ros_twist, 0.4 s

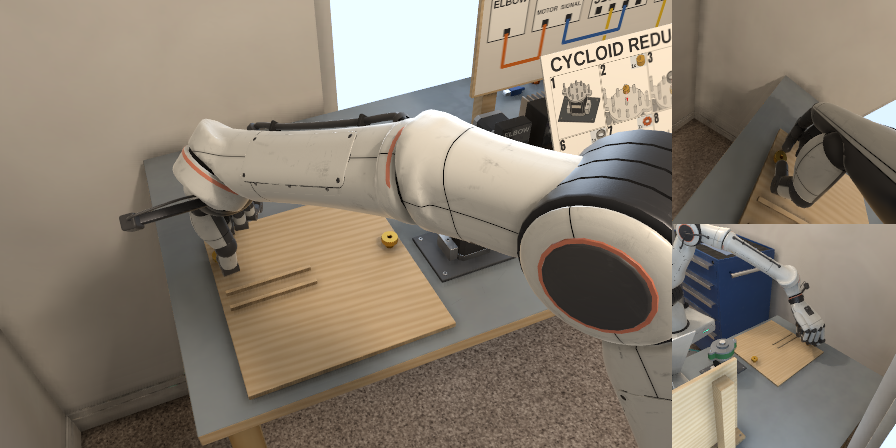R 745 172 22, 1 0 -100, 98 -20 1, 7, tips 24 45 155, 26 84 157, 9 62 96, -14 57 86, -30 57 78. Camera 107 315 635, 65 -35 -67, -53 -85 -7

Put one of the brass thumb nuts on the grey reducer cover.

twist: {linear: {x: -0.003, y: -0.008, z: 0.055}, angular: {x: 0.00, y: 0.00, z: 0.02}}
gripper: {position: 0.000}
thumb: {thumb_x: 0.000, thumb_y: 0.000, thumb_z: 0.000}
index: {index_x: 0.000, index_y: 0.000, index_z: 0.000}
middle: {middle_x: 0.000, middle_y: 0.000, middle_z: -0.012}
ring: {ring_x: -0.002, ring_y: 0.001, ring_z: -0.009}
little: {little_x: -0.002, little_y: 0.003, little_z: -0.008}
